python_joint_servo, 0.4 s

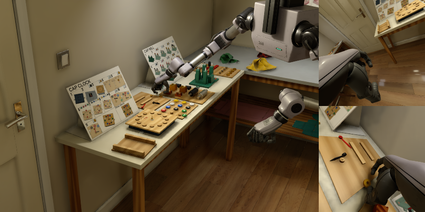R joints -27 53 85 21 -32 55, 336 -643 29, -1 1 -100, 82 -58 -1, 19, tips 15 23 108, 23 70 110, 5 43 74, -11 40 66, -27 38 59. L joints -9 39 127 45 -73 -7, 419 331 173, 0 0 -100, -87 50 0, 28, tips 16 -17 109, 24 -76 110, 5 -43 74, -11 -40 66, -27 -38 59. Torso joints 619. Base. Camera 1546 1363 1037, -47 -78 -42, -86 51 0
right.servo_j([-0.471, 0.929, 1.485, 0.373, -0.564, 0.968])
right.gripper.move(0.019)
right.move_thumb(0.015, 0.023, 0.108)
right.move_index(0.023, 0.070, 0.110)
right.move_middle(0.005, 0.043, 0.074)
right.move_ring(-0.011, 0.040, 0.066)
right.move_little(-0.027, 0.038, 0.059)
left.servo_j([-0.156, 0.676, 2.208, 0.787, -1.269, -0.118])
left.gripper.move(0.028)
left.move_thumb(0.016, -0.017, 0.109)
left.move_index(0.024, -0.076, 0.110)
left.move_middle(0.005, -0.043, 0.074)
left.move_ring(-0.011, -0.040, 0.066)
left.move_little(-0.027, -0.038, 0.059)
torso.move(0.619)
base.move(0.000, 0.000, 0.000)

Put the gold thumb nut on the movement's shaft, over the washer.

right.servo_j([-0.459, 0.909, 1.468, 0.358, -0.558, 0.955])
right.move_ring(-0.012, 0.040, 0.065)
right.move_little(-0.027, 0.037, 0.059)
left.move_thumb(0.016, -0.018, 0.108)
left.move_ring(-0.012, -0.040, 0.066)
